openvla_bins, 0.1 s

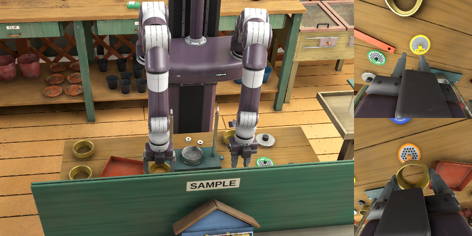R -64 193 1509, -2 78 62, -100 3 -7, 83. L 234 175 1539, -2 79 61, -98 10 -16, 36. Base. Camera 1168, 2 -79 -62

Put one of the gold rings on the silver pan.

146 127 129 128 132 131 198 135 126 131 128 131 131 97 128 128 128
